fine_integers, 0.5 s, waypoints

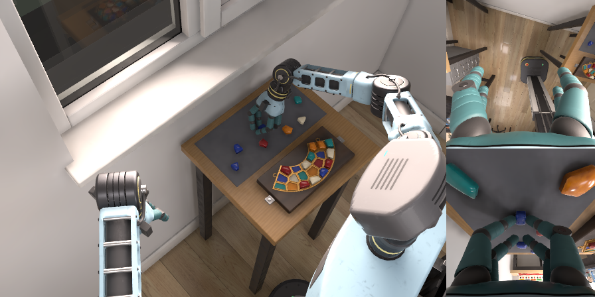R 501 -353 23, 8 40 -91, -98 20 0, 14, tips 18 -14 131, 19 15 131, -19 11 130, -19 -11 130. L 457 219 390, 0 0 -100, 0 -100 0, 112, tips 19 66 131, 19 -66 131, -19 -66 131, -19 66 131. Base. Camera 131 406 1366, 27 -41 -87, -81 -58 2
50053,-35285,2317,-17614,21679,3745,1355,1841,-1434,13113,1857,1541,13105,-1857,1087,13014,-1857,-1091,13017,45671,21938,38955,31413,10,-38,11170,1857,6611,13104,1857,-6606,13105,-1857,-6606,13105,-1857,6614,13101,0,0,0

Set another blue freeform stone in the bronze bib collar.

48460,-34598,5961,-17215,21953,3660,5,1840,-1106,13030,1857,1019,12944,-1857,1080,13002,-1857,-1084,13005,45691,21934,38959,31405,10,-40,11170,1857,6611,13104,1857,-6606,13105,-1857,-6606,13105,-1857,6614,13101,-5,11,0
